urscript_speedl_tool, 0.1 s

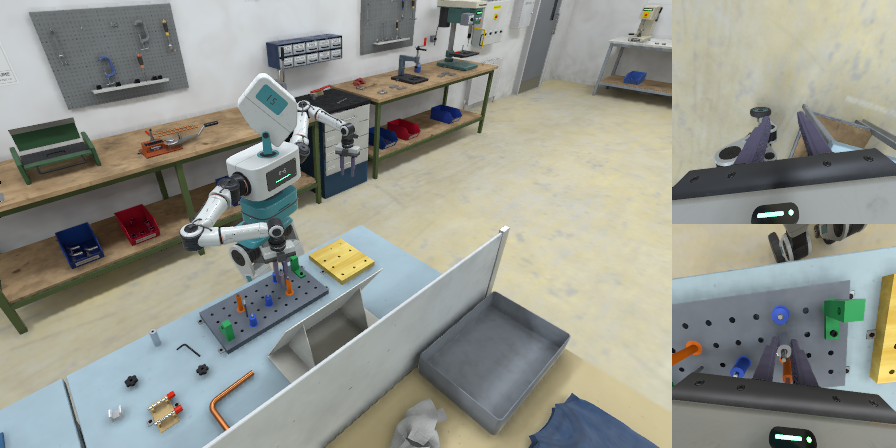R -245 1079 1197, 0 100 0, 91 0 42, 24. L 50 964 1939, 0 100 0, 91 0 -41, 50. Base. Camera 1147, -1 56 83, 100 2 0

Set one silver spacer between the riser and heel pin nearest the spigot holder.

speedl(in_tool([0.000, 0.000, 0.000, 0.00, 0.00, 0.00]), a=5) # right
rq_move(180) # right
speedl(in_tool([0.000, 0.000, 0.000, 0.00, 0.00, 0.00]), a=5) # left
rq_move(155) # left
set_base([0.000, 0.000, 0.00])
